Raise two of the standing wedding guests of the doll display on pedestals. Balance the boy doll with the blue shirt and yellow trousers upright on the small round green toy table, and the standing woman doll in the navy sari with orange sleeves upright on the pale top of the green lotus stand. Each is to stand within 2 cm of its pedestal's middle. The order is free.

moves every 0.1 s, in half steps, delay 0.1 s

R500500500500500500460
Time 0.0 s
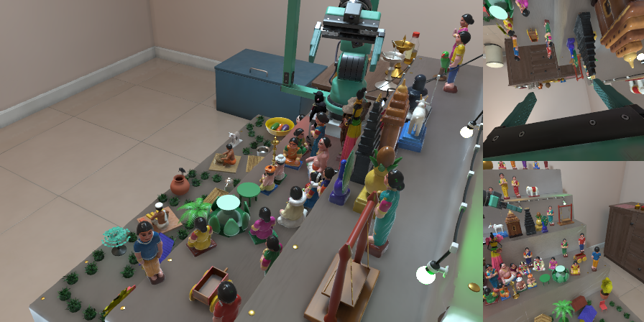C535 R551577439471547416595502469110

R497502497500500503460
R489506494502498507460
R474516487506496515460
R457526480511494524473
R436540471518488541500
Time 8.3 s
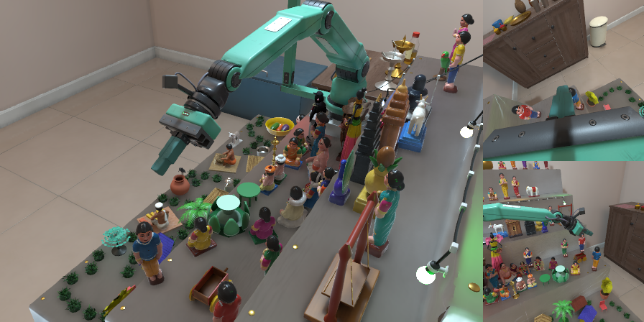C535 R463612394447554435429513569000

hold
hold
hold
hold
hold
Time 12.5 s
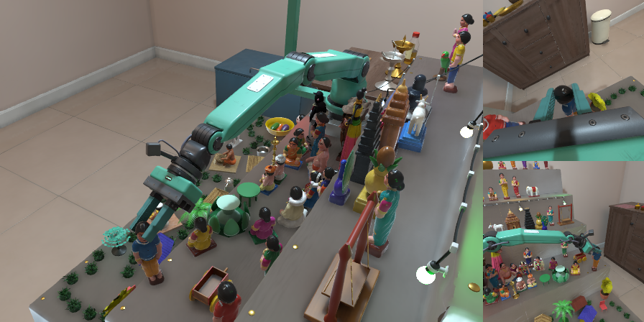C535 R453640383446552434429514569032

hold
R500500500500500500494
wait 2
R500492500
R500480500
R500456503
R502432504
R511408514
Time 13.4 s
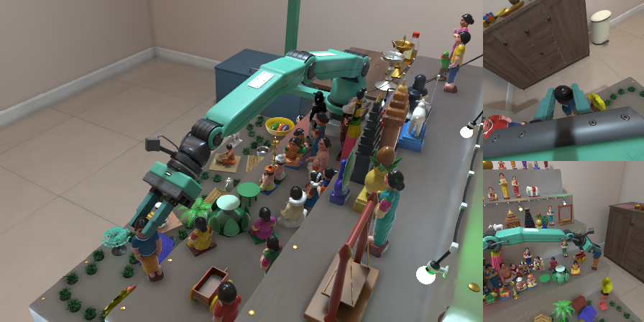C535 R453635383446552434429514569032

R523392526
R534390543
R544398554
R551422564
R557450572
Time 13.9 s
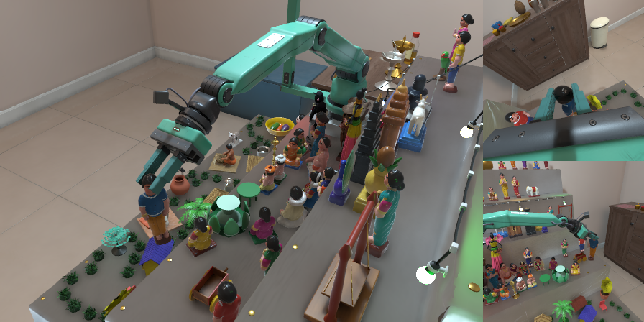C535 R461613392446552434429514569032

R562474579
R569488587
R574496593
R580500601
R585502605
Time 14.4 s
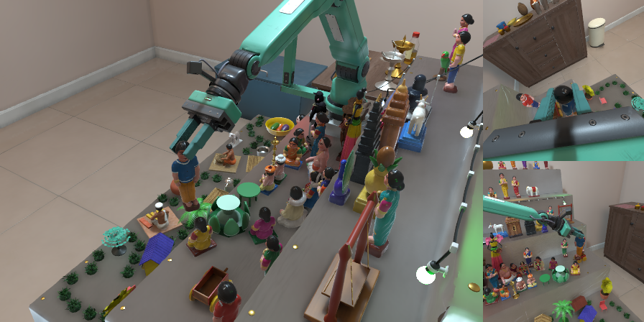C535 R475610411446552434429514569032

R585500608
R587500609
R585502608
R585510608
R575534595
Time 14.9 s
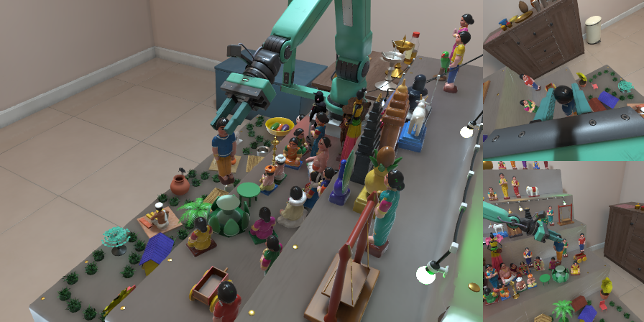C535 R492610432446552434429514569032

R564560580
R543578555
R526580534
R512564517
R507546508
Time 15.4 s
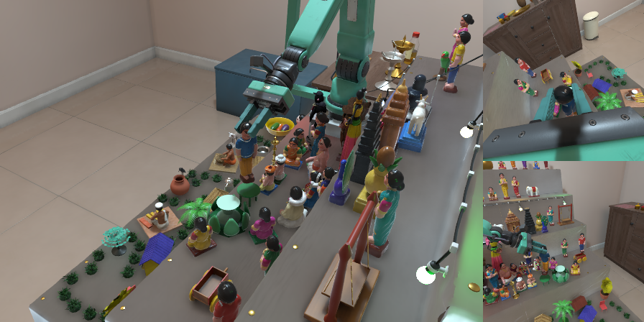C535 R504624446446552434429514569032

R502522504500500500500
hold
R502502501
hold
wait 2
R498502499
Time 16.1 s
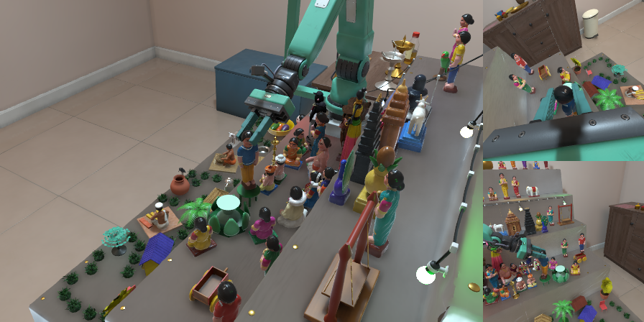C535 R504627447446552434429514569032

R498506499
R498510499
R500510500
R501512498
R501510498
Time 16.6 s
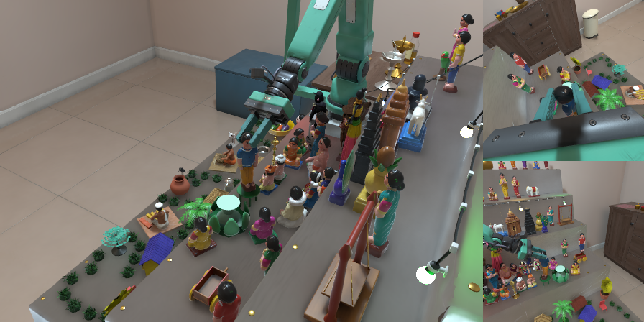C535 R504629446446552434429514569032

R500512500
R500510500
R500508500
R500500500
R502500501
hold
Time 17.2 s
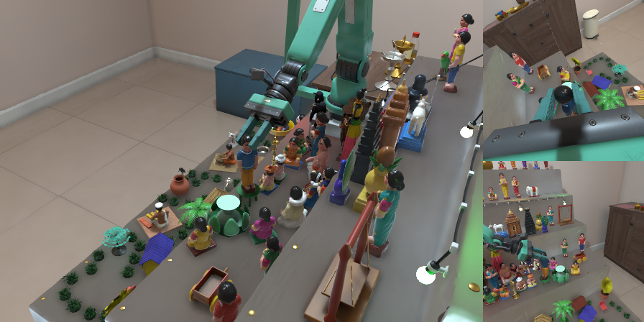C535 R504630446446552434429514569032

hold
hold
hold
R500500500500500500528
hold
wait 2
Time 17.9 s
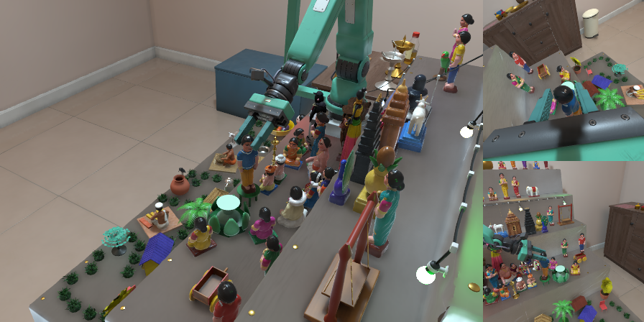C535 R504630446446552434429514569055

R502500501
R503496503
R507488508
R513476516
R521464525
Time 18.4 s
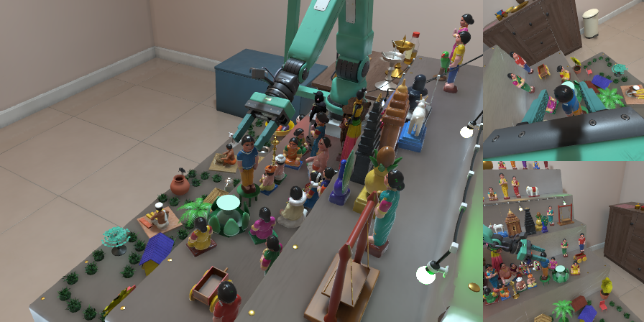C535 R504629447446552434429514569060

R529448534
R541444536501502493500
R556456523500506474500
R572478504501512454500
R579502482502520440500
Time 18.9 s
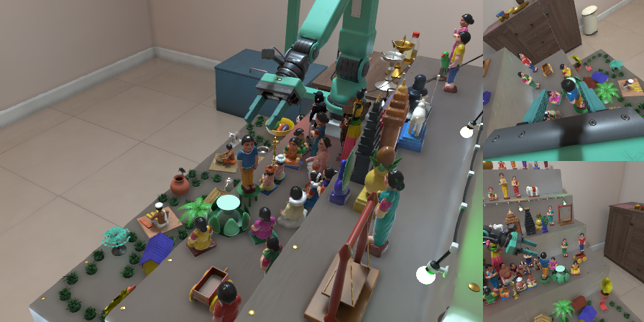C535 R514619453450558436433522571060

R581518470506526433500
R579526466510532431500
R579528466515536435500
R578526468518538437500
R578526468521540442500
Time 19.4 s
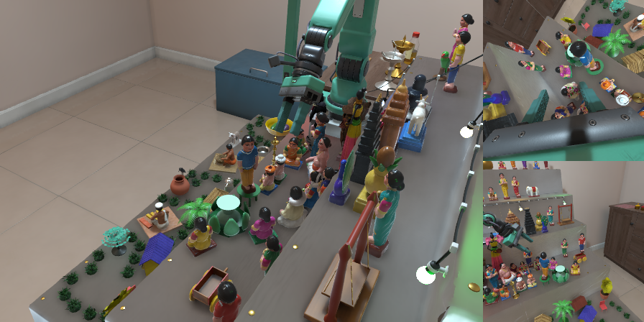C535 R531624447472582450468541585060

R578524468524542448500
R574524470525542456500
R567520472523536465500
R556516476520528475500
R542512483515518484500
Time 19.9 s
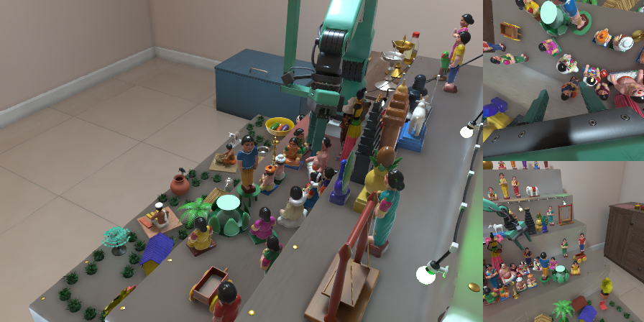C535 R545628441488595471505530595060

R529508487510510490500
R515504494
R508502496501502498500
hold
hold
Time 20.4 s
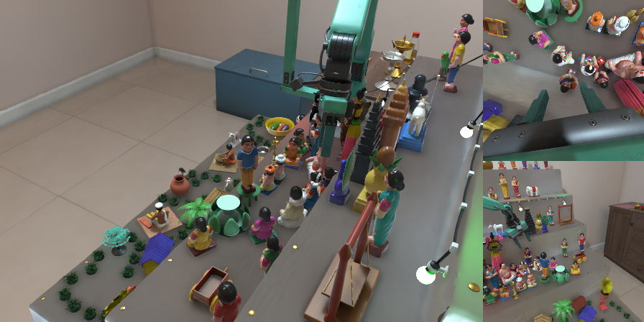C535 R549629439491597476511525596060

hold
R500502500500500500494
R501506498
R504514495500498500500
R505522494500498500494
R508532491500496500493
R509540489500496500500
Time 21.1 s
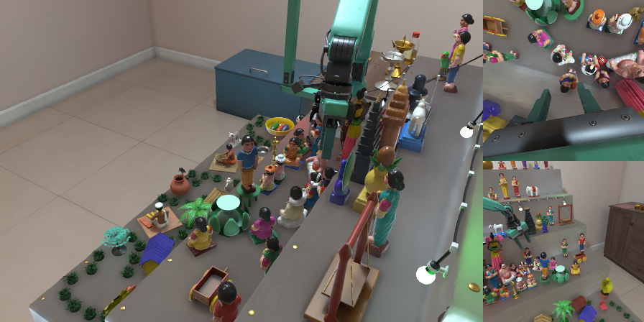C535 R550632438491597476511525596047

R510544488
R510544488500496500500
R509538489
R508532491
R505522494
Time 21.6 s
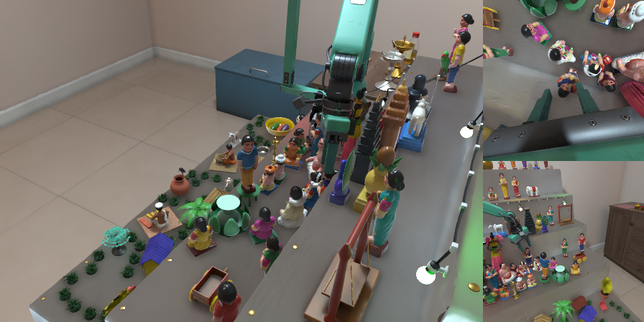C535 R551641436492597476508525597047

R504514495
hold
R500502500
hold
hold
R500500500500500500494
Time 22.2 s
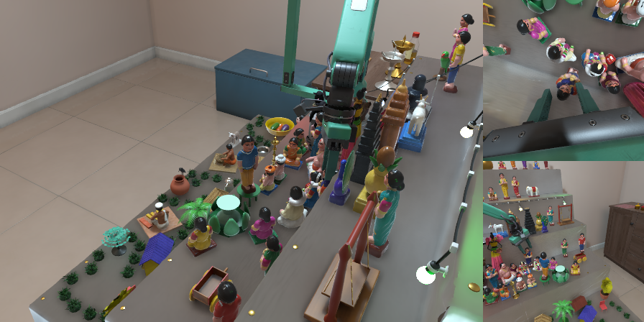C535 R552643435492597476508525596047

hold
hold
R500500500500500500494
hold
R500500500500500500494
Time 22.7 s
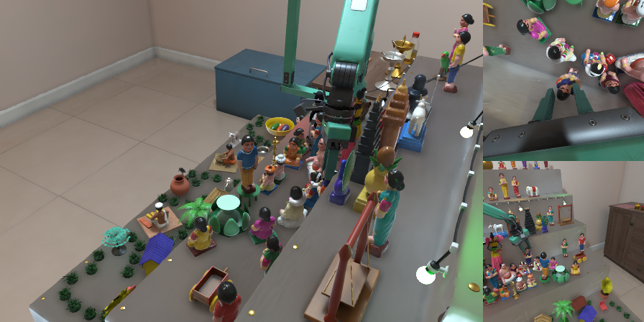C535 R552643435492597476508525596035

hold
R500500500500500500494
hold
R500500500500500500494
hold
R500500500500500500494
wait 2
R500492500
R502480501
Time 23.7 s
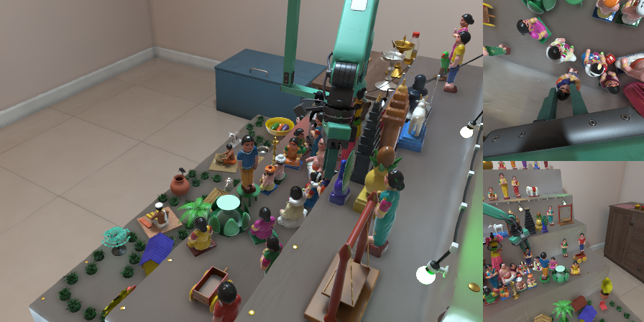C535 R552643435492597476508525597024

R504456501500498500500
R506434502
R510408503
R509390505500498500500
R501376498
